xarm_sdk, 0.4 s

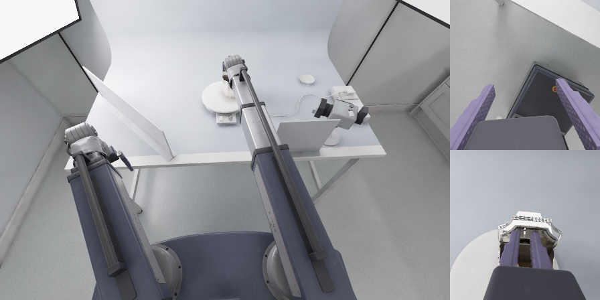R 907 -80 1009, 80 -3 -59, -4 -100 0, 13. L 402 382 912, 0 0 -100, 52 -86 0, 80. Camera 31 -3 1600, 56 -3 -83, -5 -100 0
right.set_servo_cartesian([906.8, -79.7, 1008.9, 179.8, -53.5, -1.9])
right.set_gripper_position(140)
left.set_servo_cartesian([402.0, 382.1, 912.3, -180.0, 0.0, 31.0])
left.set_gripper_position(850)

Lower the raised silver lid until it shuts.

right.set_servo_cartesian([909.6, -80.0, 1009.1, 179.9, -53.6, -1.8])
right.set_gripper_position(76)
left.set_servo_cartesian([402.0, 382.1, 912.1, -180.0, 0.0, 31.0])
